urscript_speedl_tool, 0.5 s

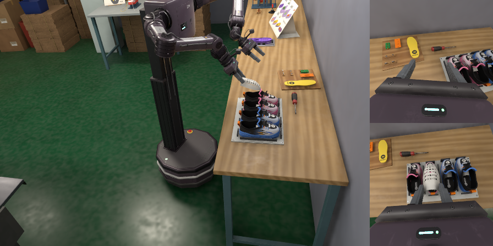R 225 823 1442, 60 79 -15, -24 0 -97, 38. L 372 823 1688, 69 62 -38, -48 0 -88, 82. Base. Camera 1061, -7 60 80, 99 12 0

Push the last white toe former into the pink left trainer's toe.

speedl(in_tool([-0.062, -0.171, 0.065, 0.02, -0.29, -0.05]), a=5) # right
rq_move(174) # right
speedl(in_tool([0.063, -0.204, -0.107, -0.29, 0.06, 0.19]), a=5) # left
rq_move(65) # left
set_base([0.000, 0.000, 0.000])
